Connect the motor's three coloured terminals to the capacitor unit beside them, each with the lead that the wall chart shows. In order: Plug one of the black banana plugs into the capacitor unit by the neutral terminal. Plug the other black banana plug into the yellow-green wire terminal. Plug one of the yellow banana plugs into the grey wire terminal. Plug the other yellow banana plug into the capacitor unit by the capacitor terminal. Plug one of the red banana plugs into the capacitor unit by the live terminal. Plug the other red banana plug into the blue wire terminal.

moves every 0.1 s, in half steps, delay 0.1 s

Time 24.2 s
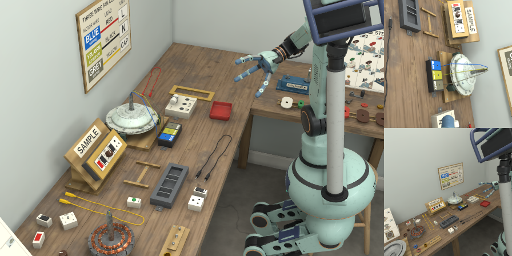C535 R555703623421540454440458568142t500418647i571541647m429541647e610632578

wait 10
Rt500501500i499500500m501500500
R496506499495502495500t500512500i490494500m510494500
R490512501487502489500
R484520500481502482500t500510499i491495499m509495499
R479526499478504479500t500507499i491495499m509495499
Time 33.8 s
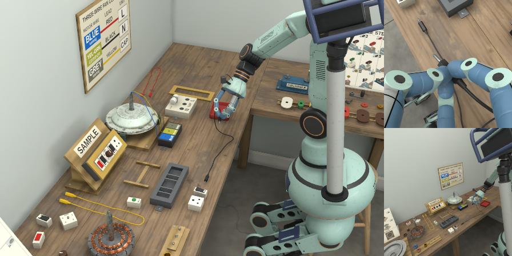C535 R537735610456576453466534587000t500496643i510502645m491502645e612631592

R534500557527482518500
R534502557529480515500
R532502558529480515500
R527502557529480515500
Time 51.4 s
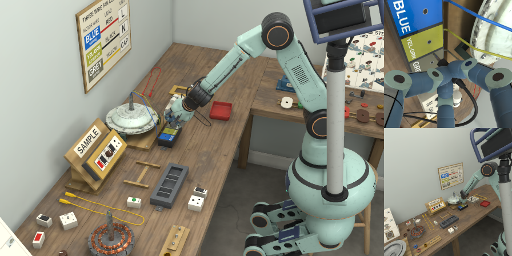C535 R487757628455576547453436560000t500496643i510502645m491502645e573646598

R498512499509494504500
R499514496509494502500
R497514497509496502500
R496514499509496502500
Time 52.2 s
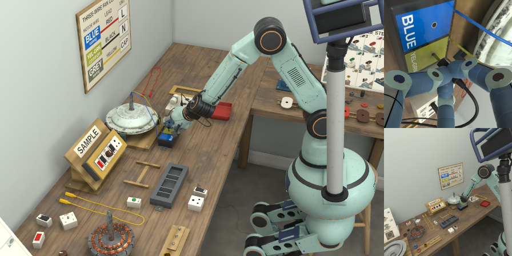C535 R486763628450570552452428551000t500497642i510503645m491502645e568649597

R501520498
R501526498
R500528500
R501528502
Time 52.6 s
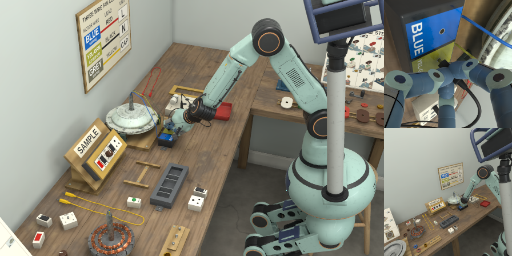C535 R487766627450569552453428550000t500498641i509504645m491504645e566651597

R499524502t500515489
hold
R497508503
R497504505
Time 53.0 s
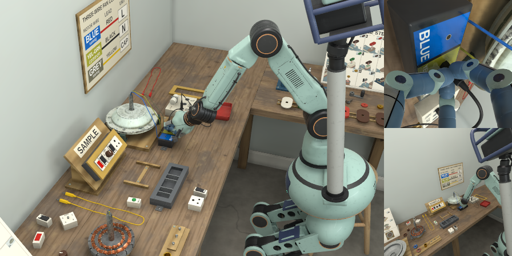C535 R487767627450569552453428550000t500499641i509504645m491504645e566651597

hold
hold
R499508502
R499514502
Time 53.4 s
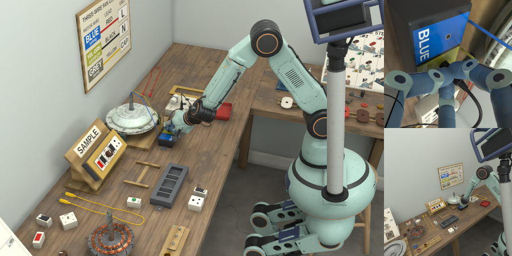C535 R487767627450569552452428550000t500498641i509504645m491503645e566651597

R499518502
R499522502
hold
hold
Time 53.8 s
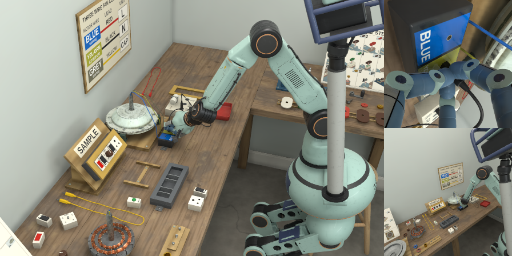C535 R487767627449569552453427550000t500499641i509505645m491504645e565652597

R499514504
R499510504
R499508502
hold
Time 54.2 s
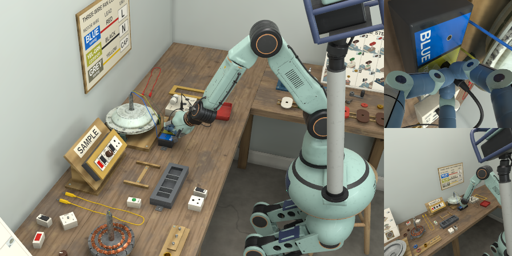C535 R487767627450569552453428550000t500499641i509505645m491504645e566651597

hold
R499504502
R499500502t500514490i471484476
Rt500507495i478489484m523489483
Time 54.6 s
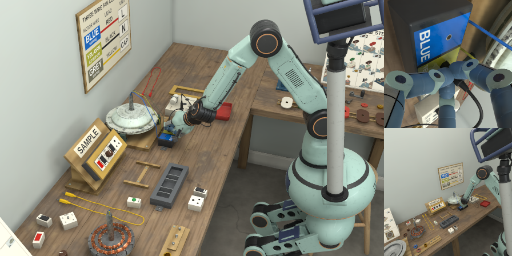C535 R487767627450569552452428550000t500498642i509504645m491503645e566651597

Rt500493501i495499495m506499495
R499502502t500482505i507506501m493507501
Rt500483505i509508502m490508502
Ri510509504m489509503
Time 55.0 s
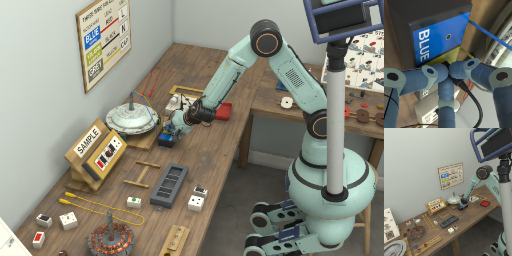C535 R487767627450570552452428550013t500487644i514507645m487507645e566651597

Rt500491503m492506502
Rt500490503i502501501m498502501
Rt500489503m501500500
Rt500488503i499498499
Rt500487504
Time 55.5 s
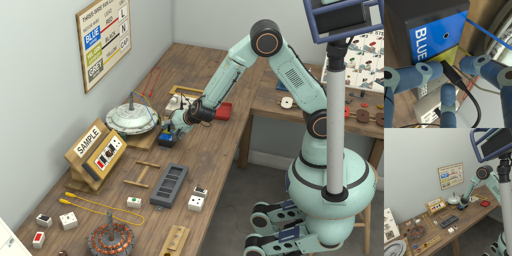C535 R486767628450569552452428550023t500484644i519510647m481511647e566651597

Rt500486505
Rt500486505m501499500
R502506499498500499500t500485505
R502506501494502493500t500484505
R501504502491502488500t500483505
R499504504486500485500t500482506
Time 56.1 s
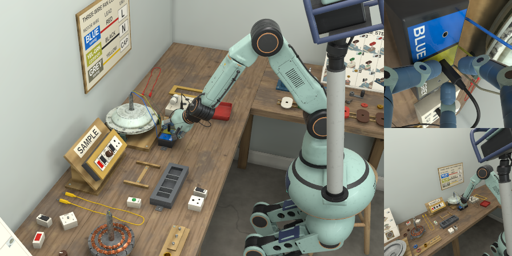C535 R486766628453573550450432553024t500483644i519510646m482510647e567650598

R499504504481500482500t500482506
R499504504480500480500t500482506
R499506504480500480500t500482505
R499506504481500482500
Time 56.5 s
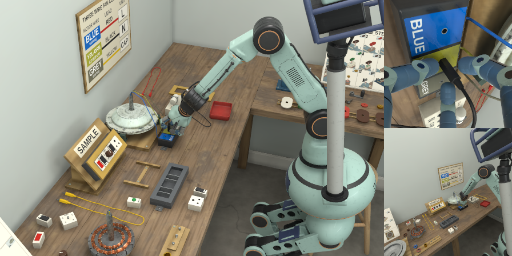C535 R486766628463584539442447562025t500480646i519510646m482510647e568650600

R499506504483500482500
R497506505483500482500
R497506503481498482500
R497504503481498482500t500486504
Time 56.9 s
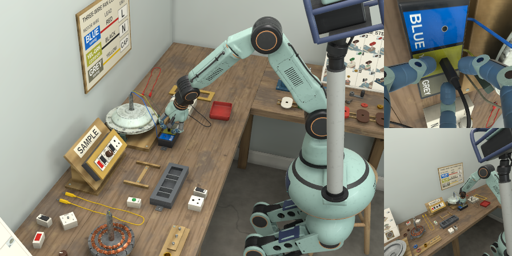C535 R485766629474593527436462567028t500476647i519510646m482510647e567651603

R499504502481500482500t500488504
R499506502484500486500t500491503
R498504501487500489500t500504501i496498500m505497500
R498504501492500494500t500510498
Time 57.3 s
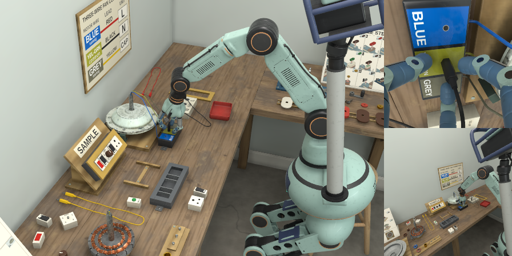C535 R485766629484597516433478571029t500472649i518510646m483510647e564654606

Rt500512497i496498500m505497499
Rt500512497i496498500m506497499
Rt500507499i496498500m505497500
Rt500505500i496498500
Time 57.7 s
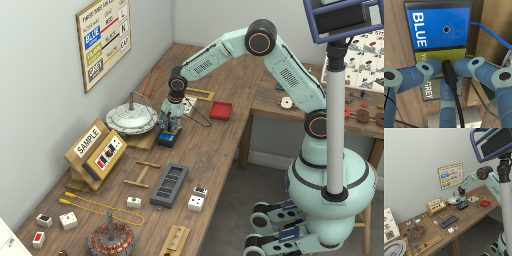C535 R485766629485598515433479571012t500486646i513507647m489506647e564654606

Rt500504500i499500500m504497500
Rt500499500m505497500
Rt500505498i493496497m507496497
Rt500515492i480489488m519489487
Rt500521488i474485482m525486480
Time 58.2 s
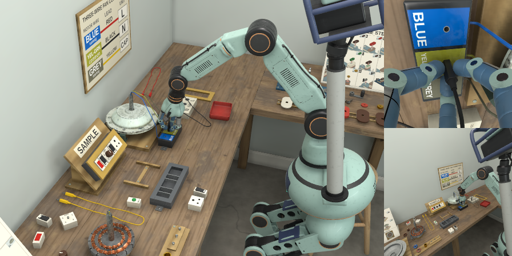C535 R485766629485598515433479571006t500489646i512506647m493504647e564654606

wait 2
R500498500
R500496500
hold
Rt500520488i474485481m525486480
Rt500523486i471484478m528484476
Rt500525484i468482474m530483472
Rt500526483i467481473m531482471 E498502
E481513
E452534
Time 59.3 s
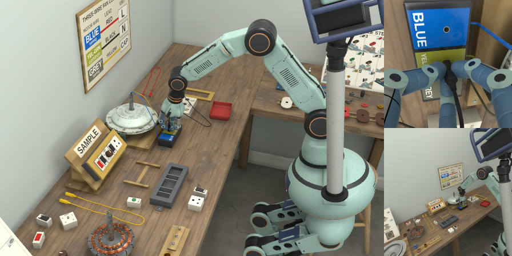C535 R485766629485598515433479571005t500489646i511506646m493504647e564654606

E421556
E402570
E401570
E421556
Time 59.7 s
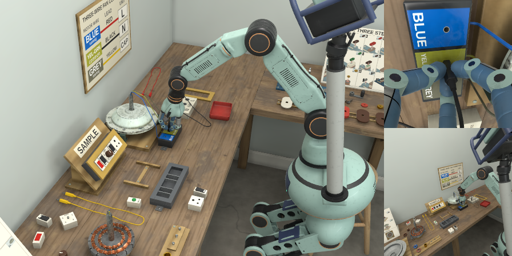C535 R485766629485598515433479571005t500489646i511506647m493504647e564654606

hold
hold
hold
hold
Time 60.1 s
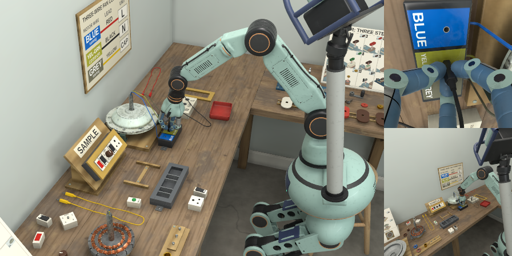C535 R485766629485598515433479571005t500489646i511506647m493504647e564654606

hold
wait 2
R500508500t500524485i470483476m529484475
R500516500t500519489i476486482m523487481
R500516500t500520488i474485481m525486480
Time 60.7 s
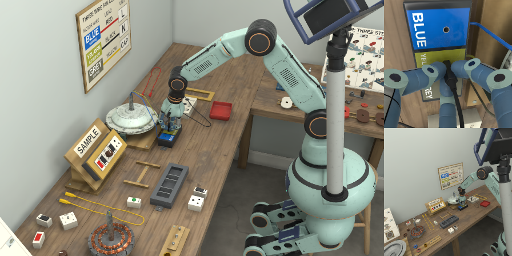C535 R485766629485598515433479571005t500490646i511506646m493504647e563655606

R500516500500500497500t500522486i472483477m528484476
Rt500524484i469482474m530482473
Rt500525484i468481473m531482472
Rt500517489i476486482m523487481
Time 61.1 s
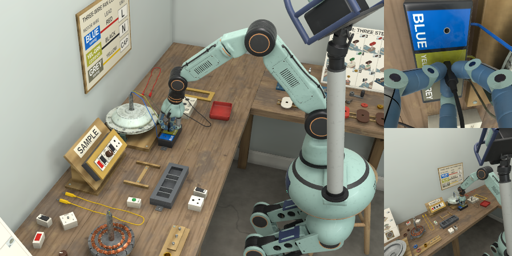C535 R485767629485598515433479571004t500490645i511507646m493505646e563655606

Rt500501497i493495494m504497494
Rt500490501i506503500m491505500
Rt500488502i508504501m489506501
Rt500488503i509504502m488507502
Ri505502501m494504501
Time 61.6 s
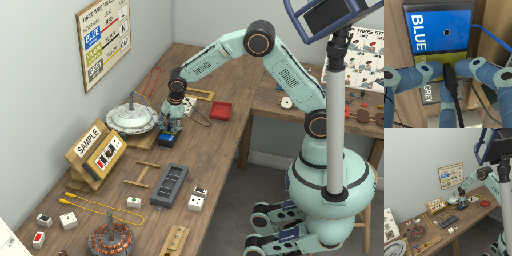C535 R485768629485598515432479571020t500484644i517510646m483510646e563655606

Rt500490503i501501500m498501500
Rt500490504
Rt500489504i499500500
Rt500489504
Rt500488505
Rt500488505
R504508499501500501500t500487505
R508504494506500506500t500487505
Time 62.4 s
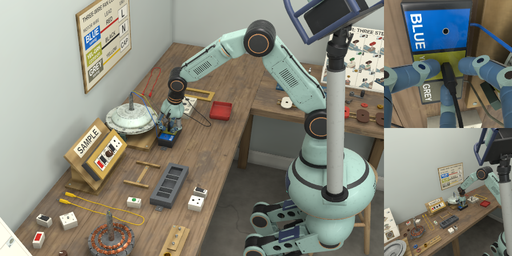C535 R484767630485598515433479571025t500482645i518511647m481511646e563655606

R514500488513500510500t500487505
R515494484519500515500t500487504
R518490481523500519500
R519488480524500521500
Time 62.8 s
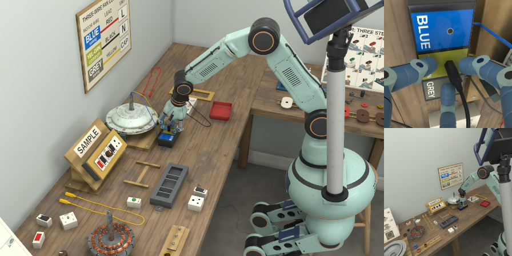C535 R487765628476594525435465568029t500475648i518511647m481511646e568650602

R518484478523500522500t500495501
R518480478523498522500t500499500
R518474476522494518500t500508498
R519456466518482504500t500510497
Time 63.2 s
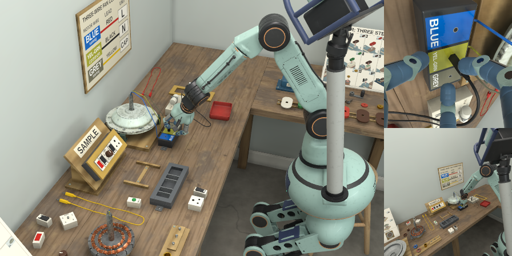C535 R491761623462583540442445560033t500469649i518511647m481511646e575645598

R522440457514472491500
R523436453512468484500
R522442451511468483500
R513454452511468483500t500501500
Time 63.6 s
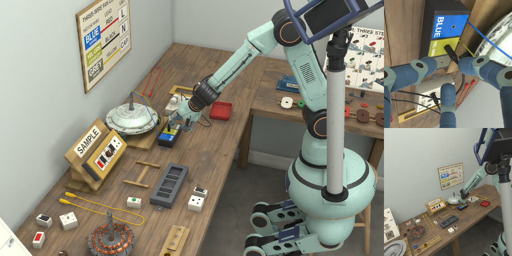C535 R496749614458581541428443540027t500478647i518511647m481511646e587638595

R506468450511466483500
R498484451511466483500
R493494452511468483500
R491500449511466483500
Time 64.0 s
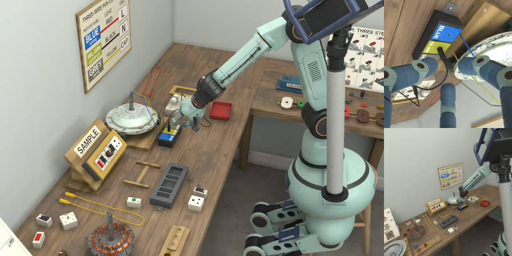C535 R497743603458583537415450514026t500479647i518511647m481511646e589637593

R491502449510466484500
R489502451511466486500
R489504451511466486500
R489502451510466487500
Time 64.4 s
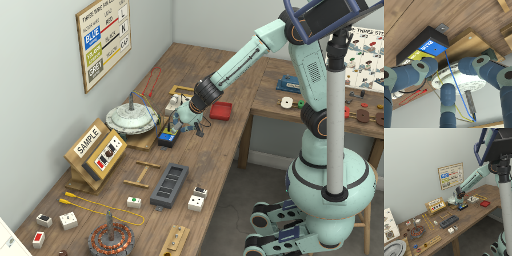C535 R495743592458584534409460487026t500479647i518511647m481511646e587638591

R491502449510466487500
R491502449511466488500
R491502449511466488500
R491502449510464487500
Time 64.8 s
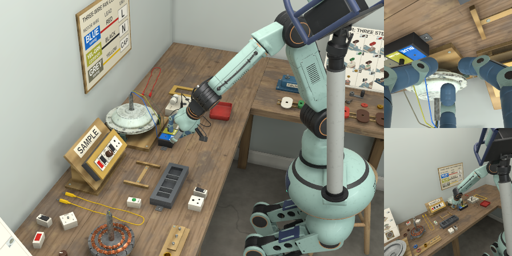C535 R493743581458586530413471461026t500479647i518511647m481511646e584639588

R489502451510464487500
R489502451511464488500
R489502451513466490500
R491502449513466490500
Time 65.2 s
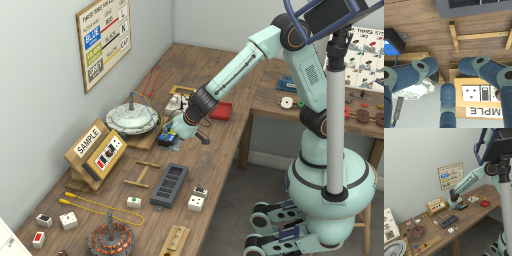C535 R490744569458587526425483436026t500479647i518511647m481511646e581641585

R491502449510466490500
R491502449510464490500
R491502452511464491500
R489502451511464491500
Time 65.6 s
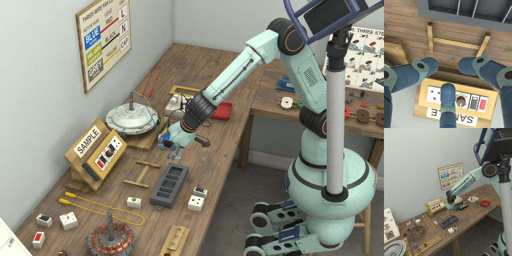C535 R488744558458588523444494418026t500479647i518511647m481511646e578643581

R491502449510464490500
R491502449510464493500
R491502449510464493500
R491502452511464491500
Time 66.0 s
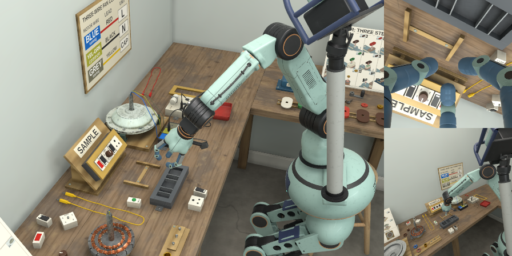C535 R486744547458589519469505405026t500479647i518511647m481511646e575646577

R489504454513464493500t500505500i496497500m504498500
R489506454511464494500
R489510454508464494500t500505500i496497500m504498500
R488514461508466494500t500505500i495497500m504498500
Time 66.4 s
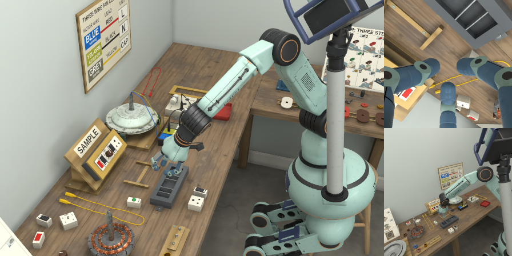C535 R484745536458590515496515401019t500483647i515509647m484509646e572649572

R488516463510468496500t500505500i495498500m504498500
R488518463510468496500t500505500i495497500m504498500
R488520466510468496500t500505500i495497500m504497500
R488518466510466496500t500505500i495497500m504497500
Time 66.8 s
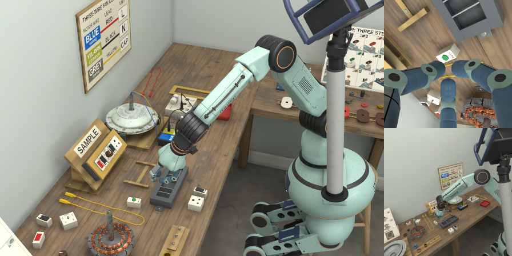C535 R482749528458590511521522405008t500489647i510506647m488507647e568653568

R488520466510466496500t500505500i495497500m504497500
R488520466510468498500t500505500i496497500m504497500
R488520466510468498500m505498500
R488518466508468497500t500502499i497498498m502499499
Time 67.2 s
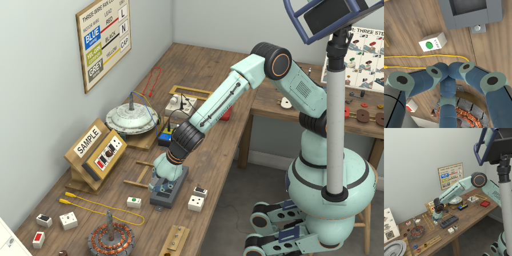C535 R479753520458590508544528415000t500493648i507504648m492505647e565657564

R488518469508468497500t500506497i493495496m506497497
R491516475507474498500i493496496m505497497
R494510480506482500500i493495496m506496497
R497506489503490500500i493495496
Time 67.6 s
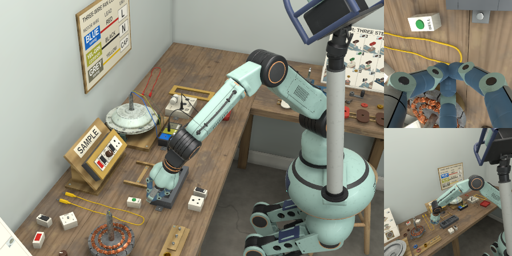C535 R477757514458591505562532428000t500494647i506504648m493504647e562661561

hold
hold
Ri493496496m505497497
R500500500500498500500t500505497
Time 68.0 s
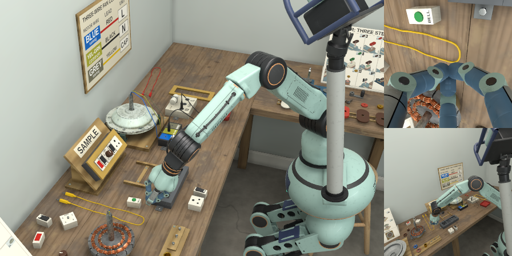C535 R477757513458591504564533430000t500494648i506504648m493504647e562661560

R493506499504492499500
R487514496510486498500
R483524495513482498500i494496496
R480526492516478498500
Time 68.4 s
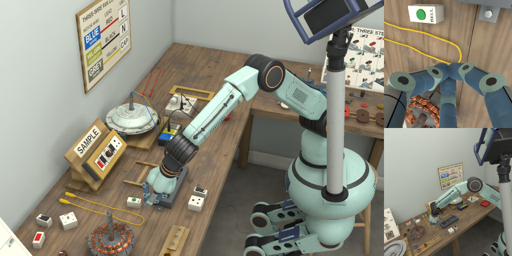C535 R474760512458591506570536439000t500494647i506504648m493504647e560665559

R477528492517474497500
R477528492517474497500t500504497
R479528493515474495500
R479528493515474495500
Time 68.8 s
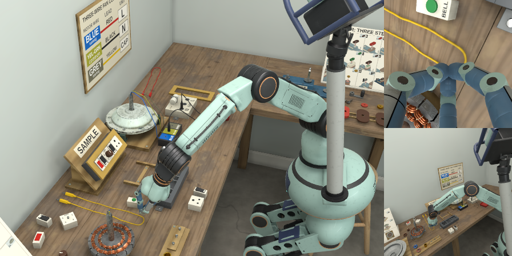C535 R469766511459591509582541459000t500493647i506504647m493504647e555672555

R480532495514476497500i494497497
R483534495513480498500
R490534496508488500500
R500530497
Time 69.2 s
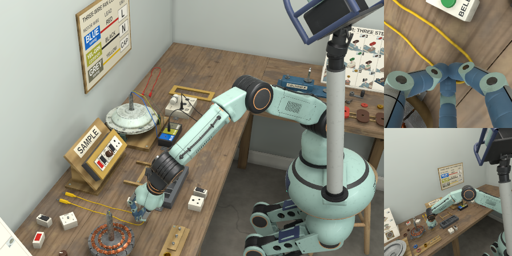C535 R466773509460591512587542475000t500493647i506504648m493504647e552680552

R518520498t500504498
R535510498
R547506500i495499497
R552506500t500506498i494499498
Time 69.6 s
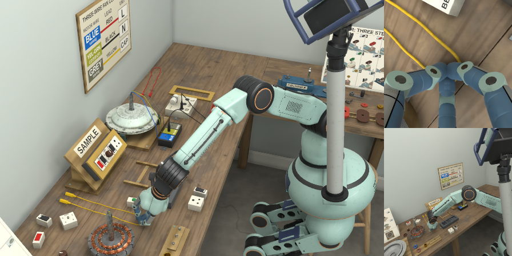C535 R472776509459590512587543475000t500492647i506502647m493502646e554676552

R555504500t500516492i482492489m517492490
R557504502t500525484i471485477m527486478
R558504503t500529480i467482469m532483471
R558504503t500529480i467482469
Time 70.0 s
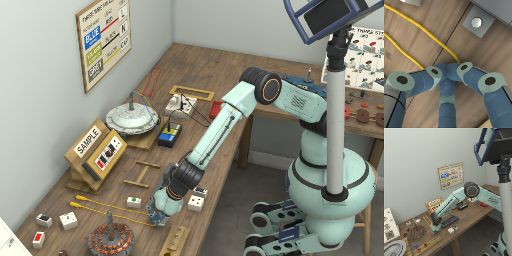C535 R484776510459590512587543475000t500493647i504502646m494502646e559669553

R558504500
R557504499t500529480i467481469
R554504493
R548502491
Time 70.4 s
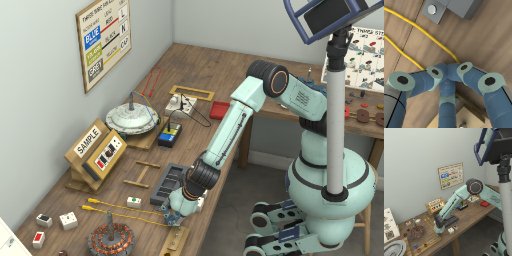C535 R495776510459590512587543475000t500494647i504502646m494501646e564663553

R528494494
R510486498
R494474500
R484460502t500528480i469481469m530485472
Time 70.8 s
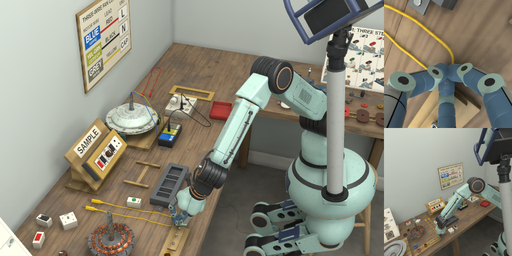C535 R498772509459591512587542475000t500494647i504503647m494501646e566661554

R483454503t500518487i478486480m521490482
R480454503t500499496i499498494m503501495
R468446508501500501500t500484500i515507500m488510501
R452442512501500504500t500483500i516508501m487511502
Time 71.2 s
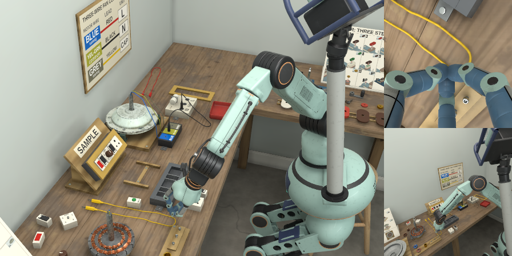C535 R493762510459590512587543475002t500490645i507504644m492504644e567658557

R434462520502500510500t500487501
R423492526504502513500m494504501
R414508529506502517500i502501500
R417514529505502518500t500501500m500499500
